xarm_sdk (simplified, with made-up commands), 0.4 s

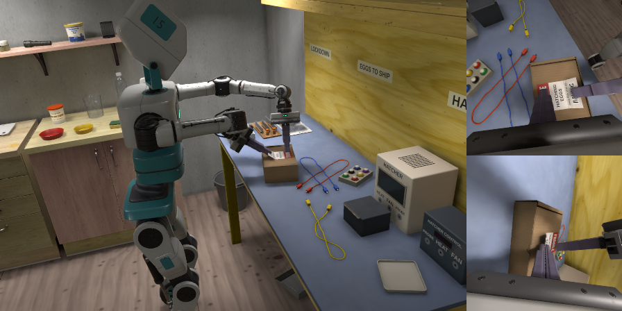R 512 81 101, 81 -9 -58, 58 -6 81, 0. L 595 65 108, -6 -42 -91, -99 13 0, 0. Base. Camera 243 -1508 859, 6 90 -43, 99 -11 -9
right.set_servo_cartesian([511.9, 81.5, 101.1, 125.7, 0.0, 83.8])
right.set_gripper_position(0)
left.set_servo_cartesian([595.4, 65.5, 108.4, 179.8, -24.8, -97.5])
left.set_gripper_position(0)
base.move(0.0, 0.0, 0.0)

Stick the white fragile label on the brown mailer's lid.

right.set_servo_cartesian([512.0, 81.5, 100.2, 126.2, 0.0, 83.8])
right.set_gripper_position(86)
left.set_servo_cartesian([596.2, 66.3, 92.5, 180.0, -24.9, -97.5])
left.set_gripper_position(1)
